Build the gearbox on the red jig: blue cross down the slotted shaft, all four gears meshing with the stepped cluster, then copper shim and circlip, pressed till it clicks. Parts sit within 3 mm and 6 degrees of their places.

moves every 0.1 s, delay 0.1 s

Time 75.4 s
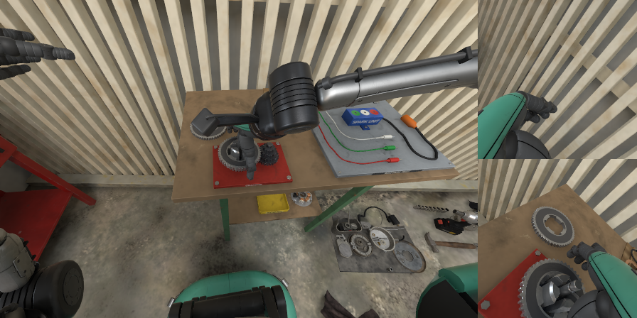C552 R502581312498600492466507594096t516479618i521629608m504629609r487628607l471620590e596514290 L419531327545533583588498453096t515512623i521394624m504394625r487393622l472396602e420595244

Rt500495495r500499501
Ri500499501
Ri500497502m500499501
R500496500m500498502
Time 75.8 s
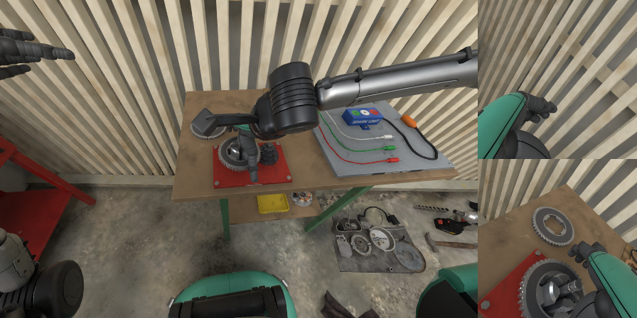C552 R502581312498600492466507594096t515466609i521630607m504630608r487629607l470623586e596514290 L419531327545533583588498453096t515512623i521394624m504394625r487393622l472396602e420595244

R500492500500499500500e501493497
R500483500i500500501
R500473500
R499467502
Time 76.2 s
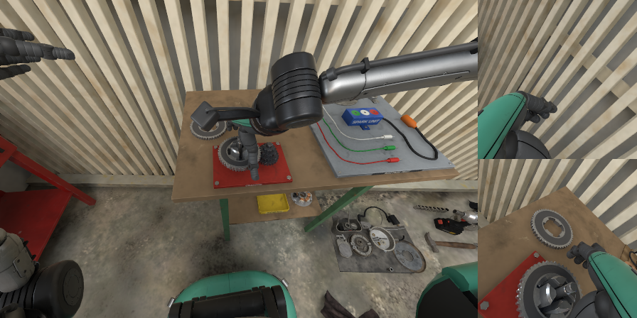C552 R502578312499600492465507594096t515466609i521627609m504628610r487628607l470623585e596511289 L419531327545533583588498453096t515512623i521394624m504394625r487393622l472396602e420595244

R497465505
R493472510502496500500
R490484516506490501500
R488493520508486501500e498499501
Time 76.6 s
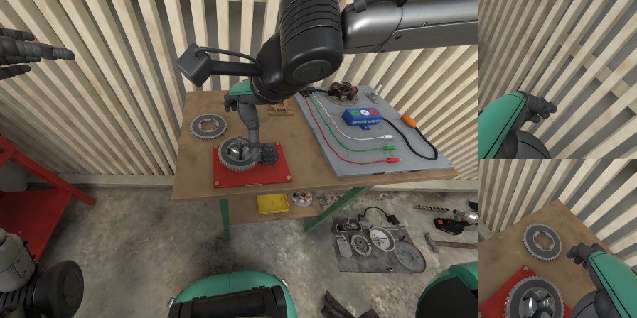C552 R500564314499600493464506593096t515466609i521628609m504628610r487628607l470623585e596508288 L419531327545533583588498453096t515512623i521394624m504394625r487393622l472396602e420595244

R488498521509485501500
R487500521509485502500
R487502520509485502500
R488505520509486502500
